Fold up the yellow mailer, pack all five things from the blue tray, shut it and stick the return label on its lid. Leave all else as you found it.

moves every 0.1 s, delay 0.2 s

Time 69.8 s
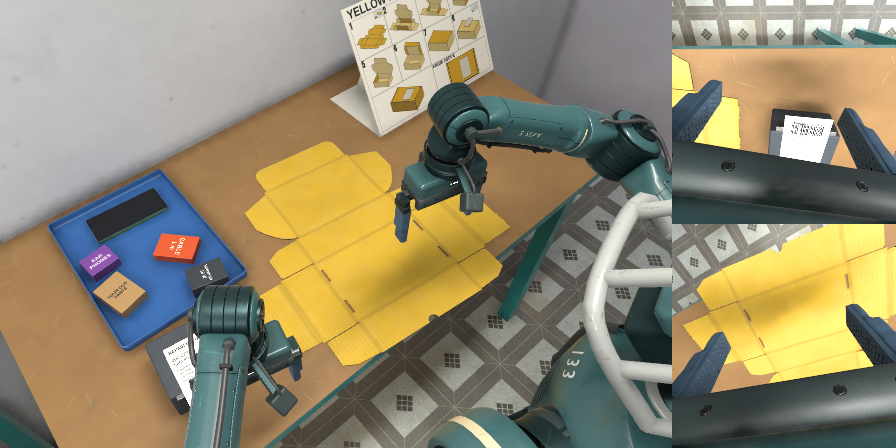C552 R537667379501600500411500455110e605639395 L471682317500600499411500455110e474636243

hold
R500498500 L500498500
R500494500e500494500 L500494500e500494500
R500488500e500487500 L500488500e500487500
R500482500e500482500 L500483500e500482500
R500478500e500479500 L500478500e500479500
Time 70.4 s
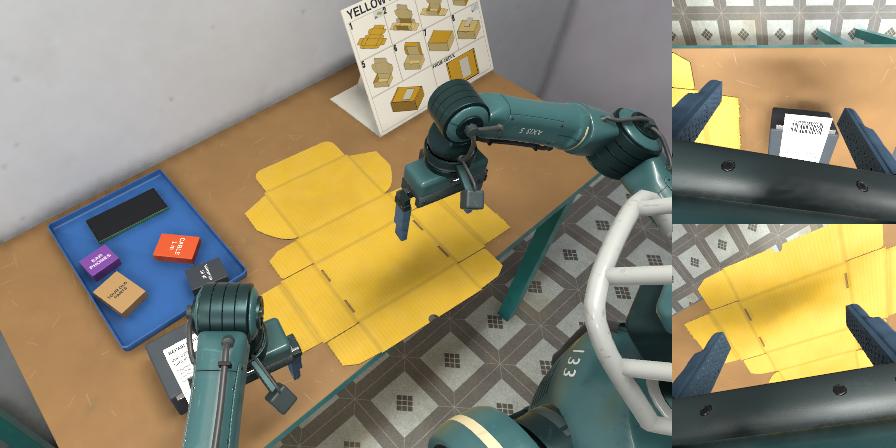C552 R537664379501600500411500455110e605638395 L471679317500600499411500455110e474635243

R500474500e499476499 L500473500e501476500
R500476500e500478499 L500476500e501478500
R500480500e500480500 L500480500e500481500
R500481500e500480500 L500481500e500481500
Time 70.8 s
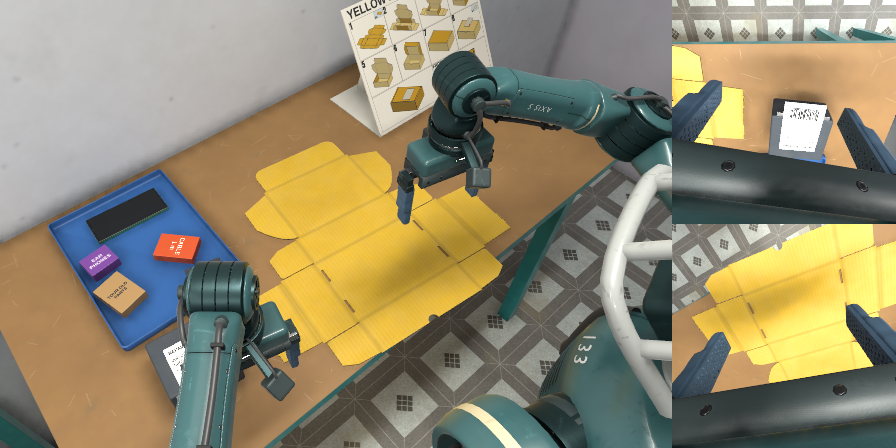C552 R537654379501600500411500455110e605629394 L471669317500600499411500455110e474626243

R500482500e500481500 L500481500e500481500
R500482500e500483501 L500483500e500482500
R500481500e500481500 L500482500e500481500
R500480500e500480500 L500480500e500481500
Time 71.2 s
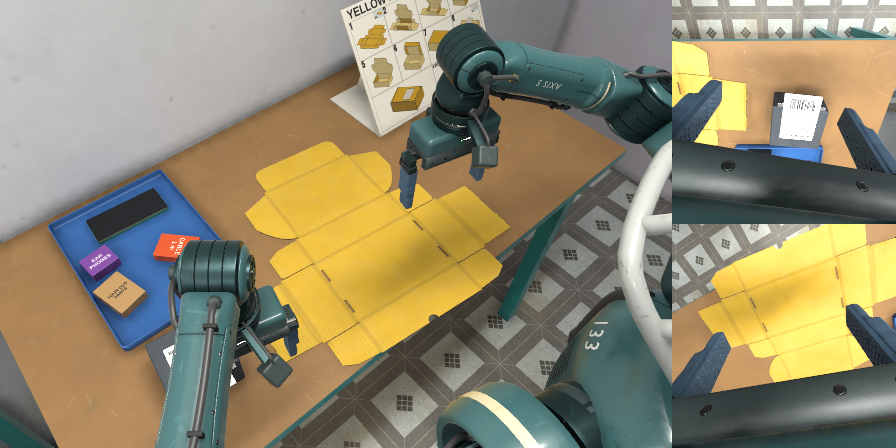C552 R537646379501600500411500455110e605620394 L471660317500600499411500455110e474617243

R500480500e500480500 L500479500e500480500
R500481500e500481500 L500481500e500480500
R500482500e500481500 L500482500e500480500
R500481500e500481500 L500481500e500481500
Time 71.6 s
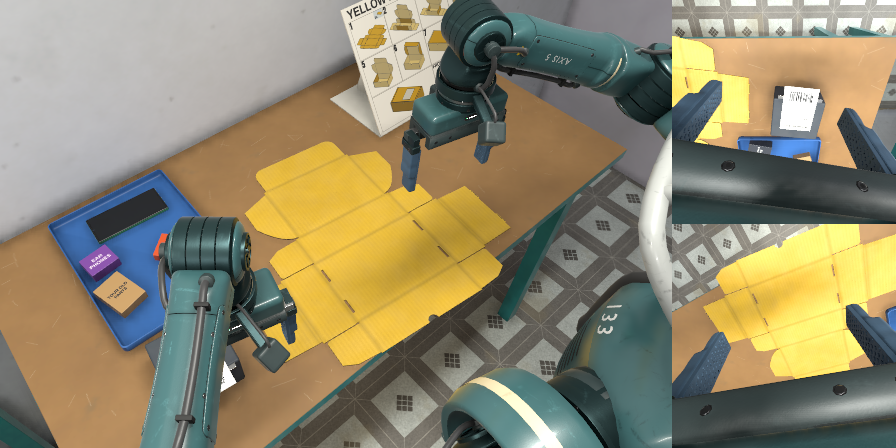C552 R537637379501600500411500455110e605611394 L471652317500600499411500455110e474608243

R500481500e500481500 L500481500e500481500
R500481500e500481500 L500481500e500481500
R500483500e500482500 L500482500e499482500
R500486500e501484502 L500486500e499484500
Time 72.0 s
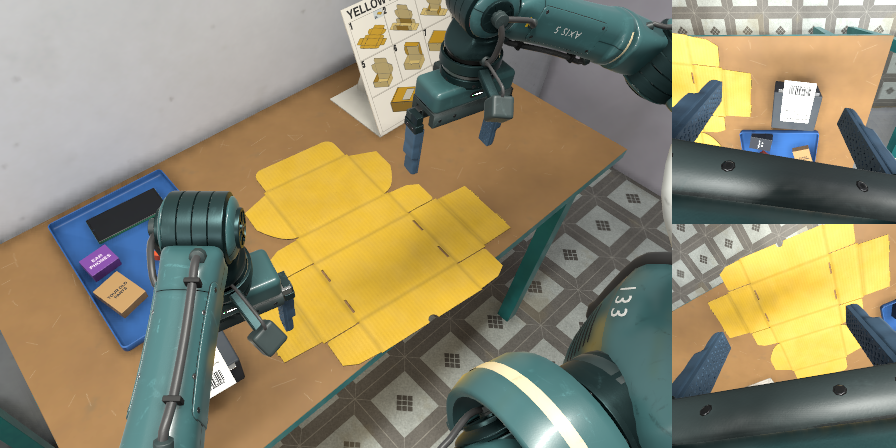C552 R537628379501600500411500455110e605603394 L471643317500600499411500455110e474600243

R500491500e501489502 L500492500e499488500
hold
hold
L500499500
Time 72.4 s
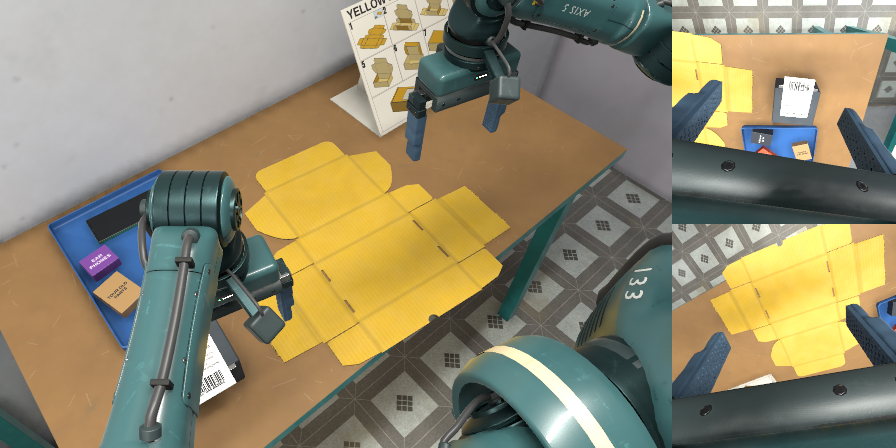C552 R537623378501600500411500455110e605596395 L471638317500600499411500455110e474593243

hold
hold
B502500503
B511502514
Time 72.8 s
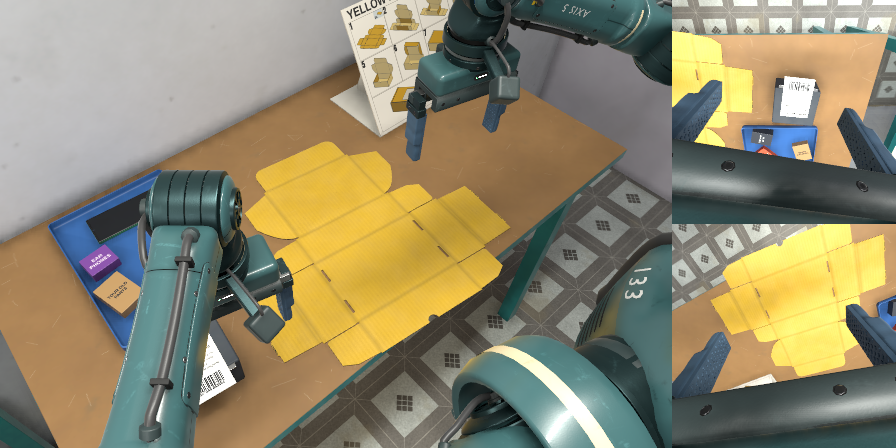C552 R537623379501600500411500455110e605596395 L471638317500600499411500455110e474592243

B524504530
B533506540
B531506538
B520504525
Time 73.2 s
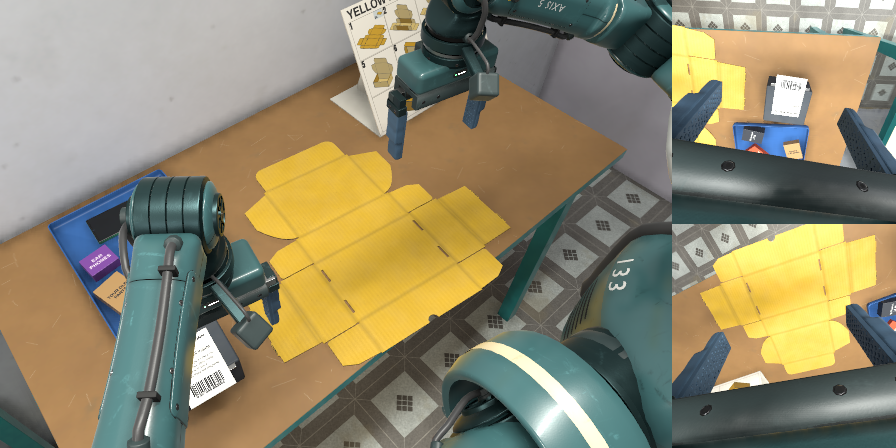C552 R528623380500600500414500450110e597596399 L466638314500600500414500449110e474592242

hold
hold
hold
hold
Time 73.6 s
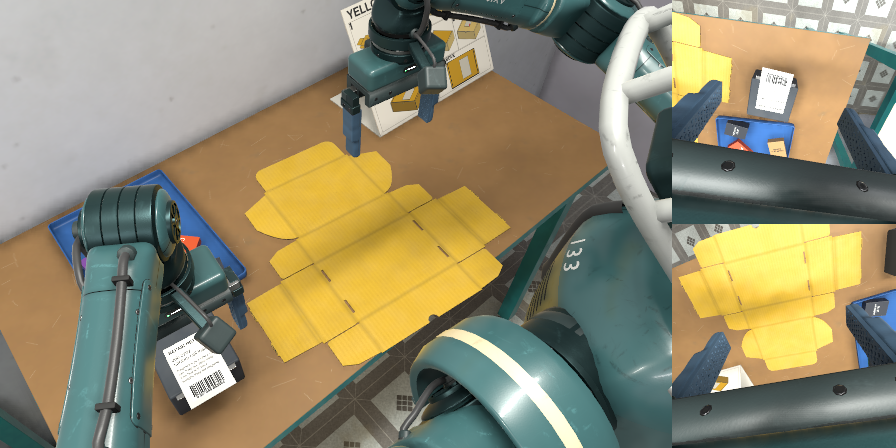C552 R518623382501600500417501444110e583596407 L460638313500600499417500444110e472592240

hold
hold
hold
L500500500
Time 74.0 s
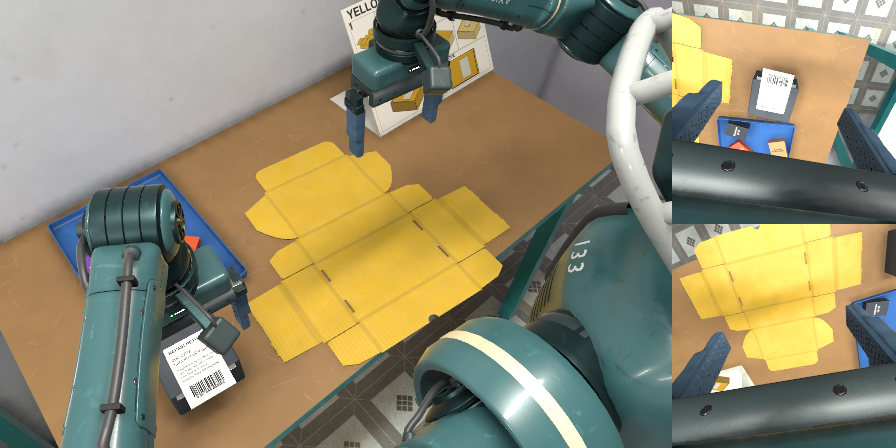C552 R518623382501600500417500445110e584596406 L460638313500600499417500444110e472592240

L499502501501499499500
L498505501502498498500
L496508502503496497500e496514498
L495513504504495495500e493521500
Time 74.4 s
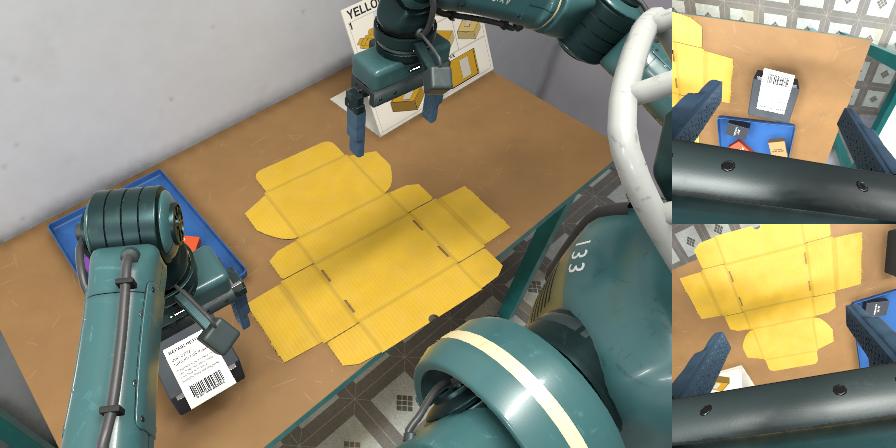C552 R519623382501600500417500445110e584596406 L460639313501600500418501443110e472593239

L495517507504494494500e492525500
L496520510505493493500e491530503
L498524515505493492500e490533505
L500527521505494491500e487535512
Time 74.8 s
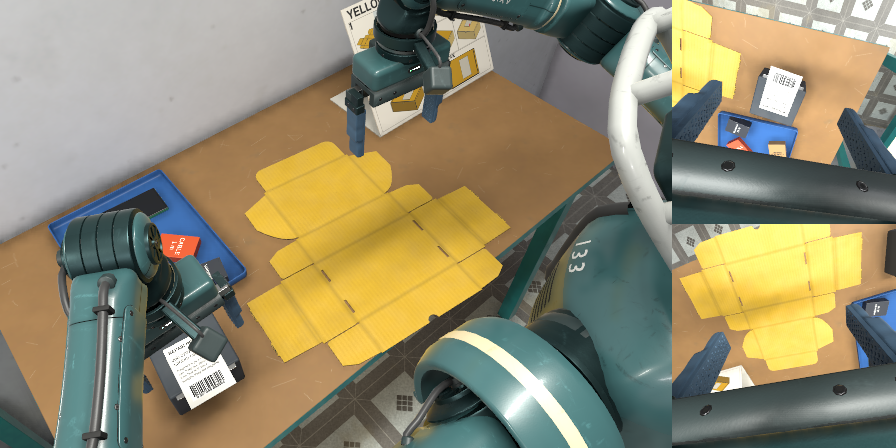C552 R518623382501600500417500445110e584596406 L458645315509599507423511437110e470601239

L504528527504495491500e487538517
Re500500500 L508528533503497492500e486536525
L512528538502499492500e486532533
L517526545501501494500e486528540
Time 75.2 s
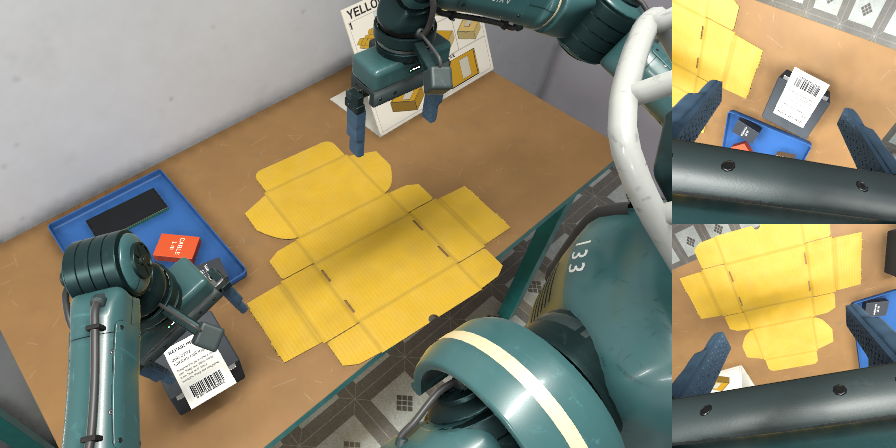C552 R518623382501600500417500445110e584596406 L458657325522597515431526432110e464617244

L521524547500502496500e488524545
L524519548499503498500e490516548
L526516547497505500500e492509551
L526511544497506504500e494500551
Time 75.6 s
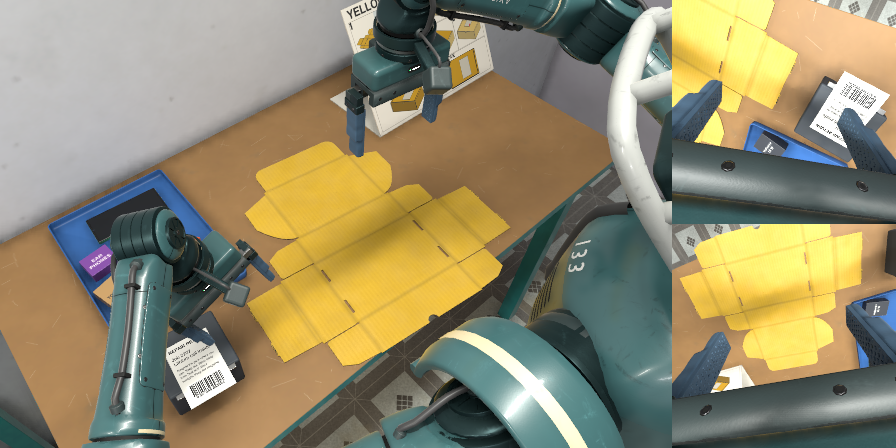C552 R518623382501600500417500445110e584596406 L466668345530594515432532434110e458630261

L525509542497506506500e497495550
L522506537497506508500e500491547
L520503532497505510500e503488545
L516501528497504511500e504484538
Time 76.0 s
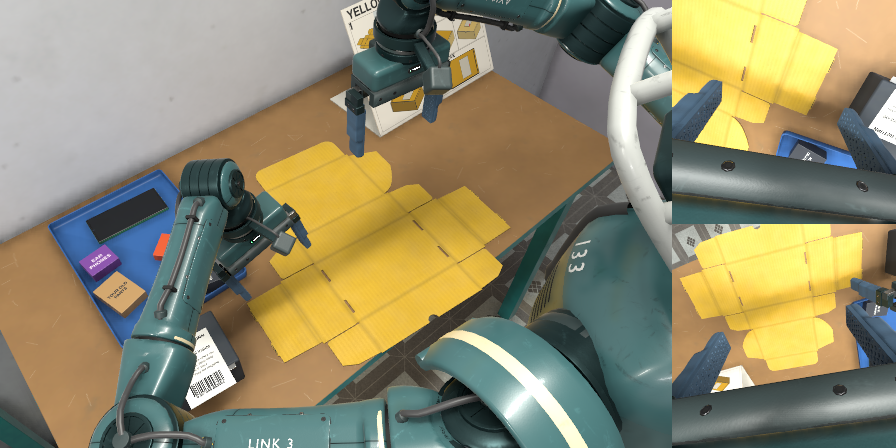C552 R519623382501600500417501445110e584596406 L477673365525597506425523438110e455631284

L512500523498504510500e505483532
L508499519499504509500e506483528
L505499515499503509500e506487522
L504499510500502507500e505491516
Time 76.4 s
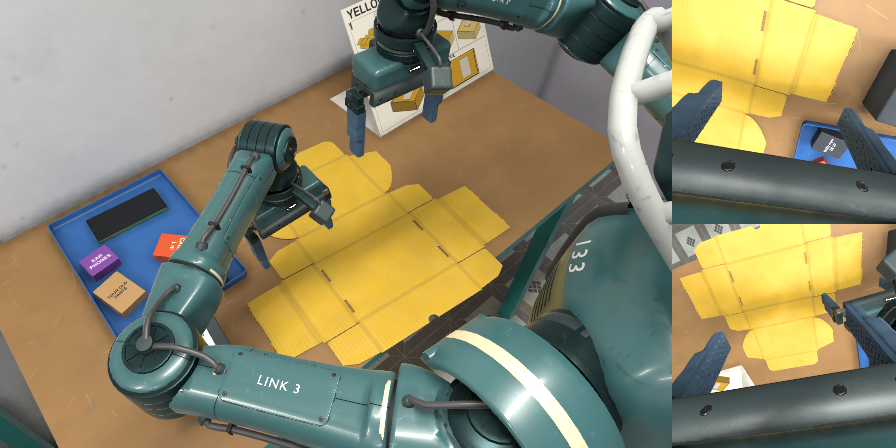C552 R519623382501600500417500445110e584596406 L483673377509600501418508443110e457625302

L502499506500501504500e503494509
Le501497503
hold
hold
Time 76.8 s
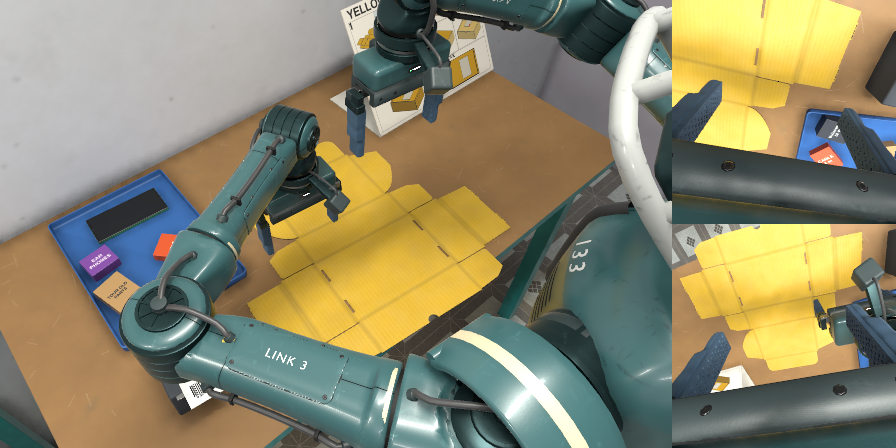C552 R519623382501600500417500445110e584596406 L484673381500600500416500445110e459620310

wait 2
R500501499499500500500
R499502496497501501500
R498503494494501501500e504501502
R498504492492502502500e504500503
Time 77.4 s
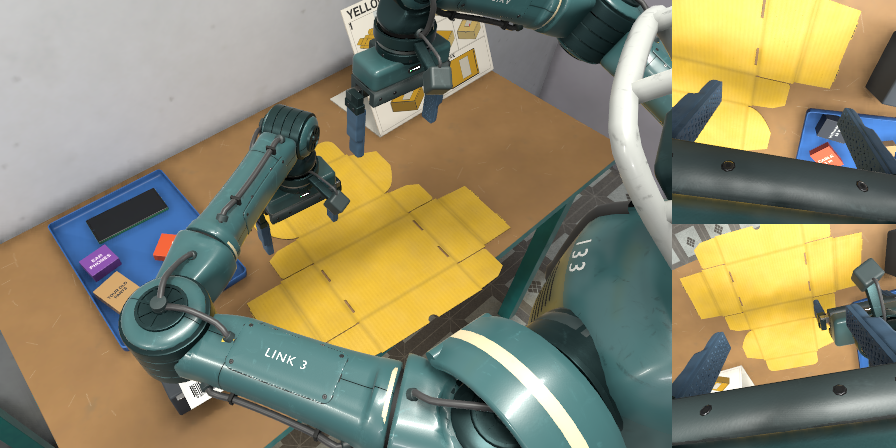C552 R519623382501600499417500445110e584596406 L484673381500600500416500445110e459620310

R497503489490503502500e506502504
R497504487487503502500e506503505
R496503485485504503500e508504506
R495501483483506503500e508505506
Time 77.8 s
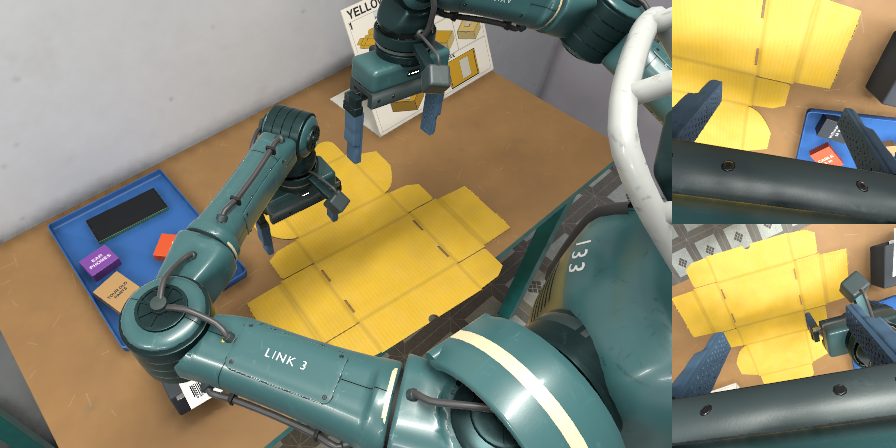C552 R518625378498599488415492448110e585596408 L484673381500600500416500445110e459620310

R495499481480507503500e509505507
R494496481478509502500e512505508
R493493481476511502500e511506508
R491489482473513501500e514509509
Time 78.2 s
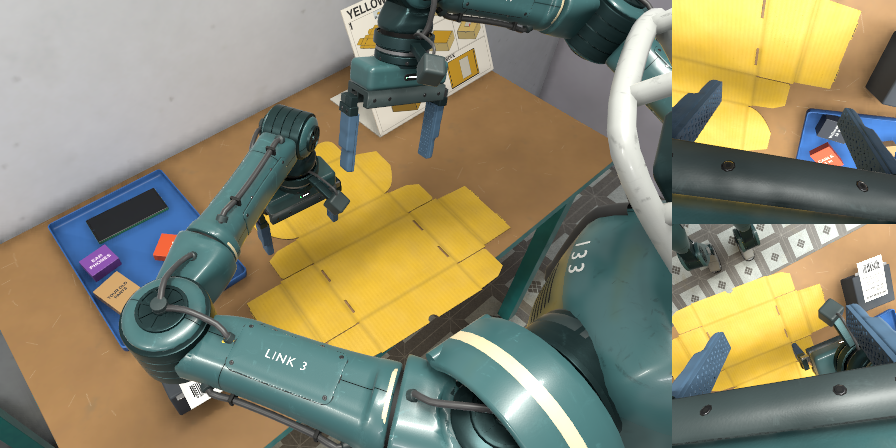C552 R516625370492592462412476460110e589598410 L484673381500600500416500445110e459620310

R490484484471515500500e514508509
R488479489469517499500e516507509
R485475495467519498500e517509509
R482472504466522497500e517509509
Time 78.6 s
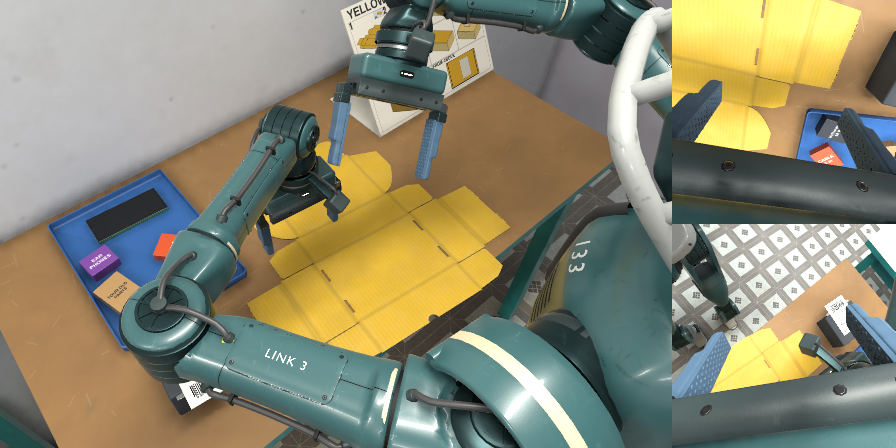C552 R512620362480571432407465491110e594601414 L484673381500600500416500445110e459620310

R479470514464524495500e519510509
R478471525462525493500e518509508
R477475537461527491500e519511508
R477481550460528489500e520510507
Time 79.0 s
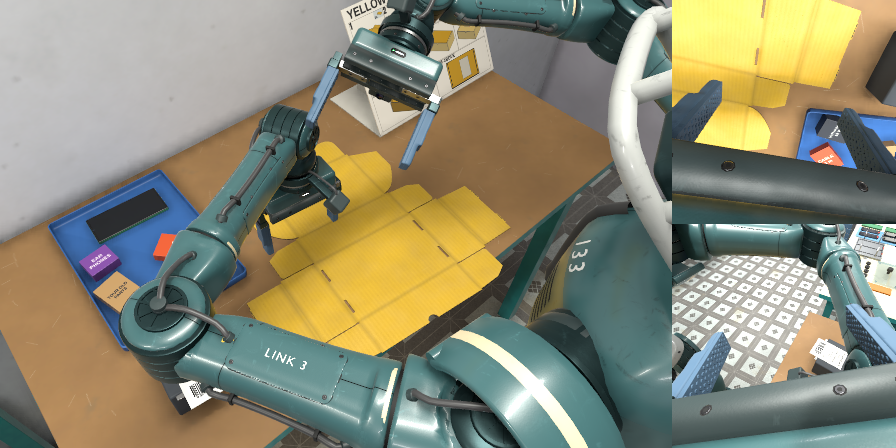C552 R504608364457532416410478538110e601605418 L484673381500600500416500445110e459620310

R479490561459529487500e521509506
R482501572458531485500e522511506
R488514580457531483500e523510505
R495529585456532481500e524509504
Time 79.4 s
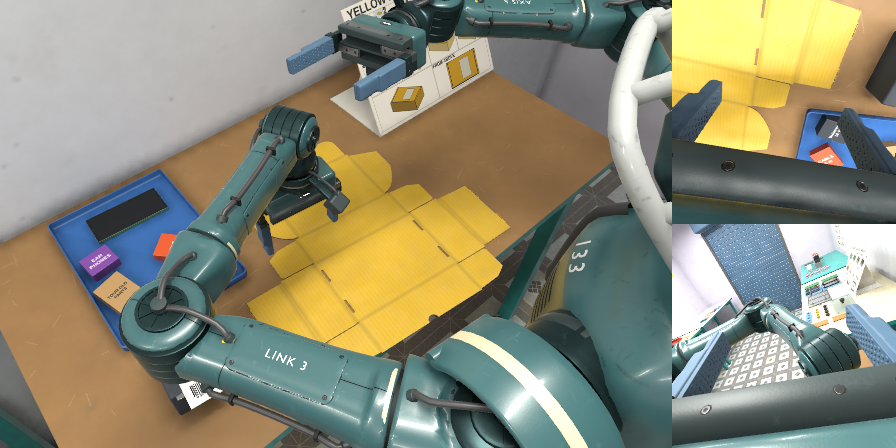C552 R494600385425495434436529571110e610609421 L484673381500600500416500445110e459620310

R504546587456532480500e524511503
R516560582456531479500e523511503 Le500497501
R527573575455531477500
R538581563456531477500e524509500
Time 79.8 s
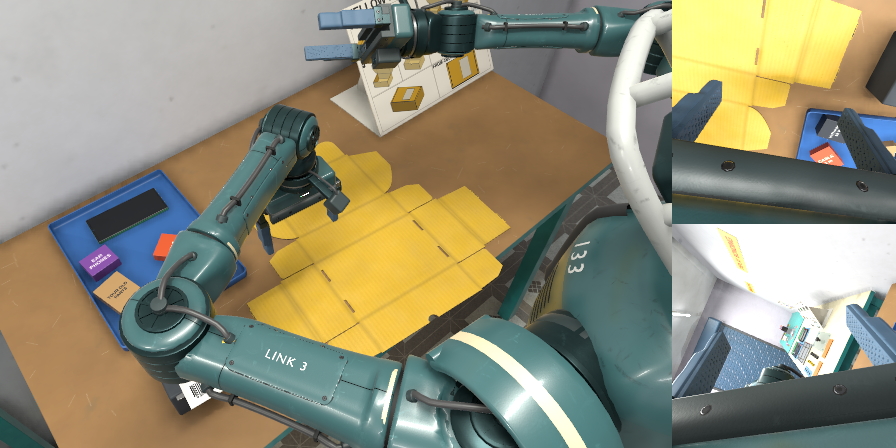C552 R491613422402494484486584552110e620613423 L484673381500600500416500445110e459621310

R549590549456530476500e524513500
R558591532457528475500
R552577518459528479500
R535555512463529485500
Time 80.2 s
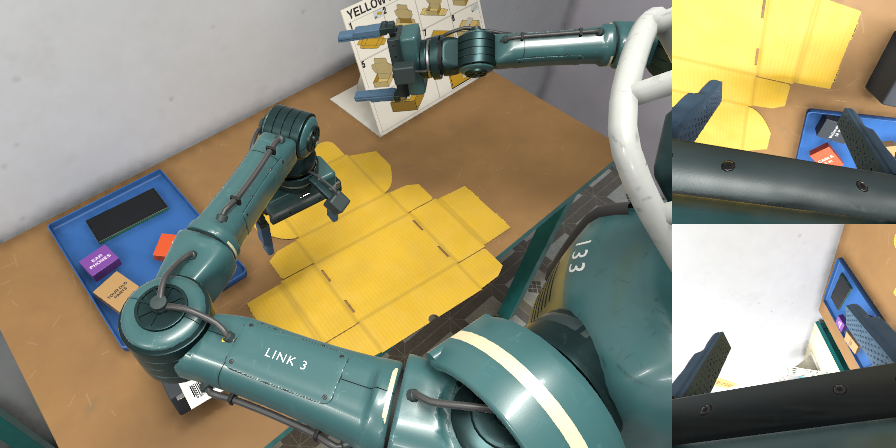C552 R507649450408534522530594482110e630617423 L484673381500600500416500445110e459620310

R521536511468530489500
R518529508471531491500
R519527505473532492500
R520525502475532492500e490508500
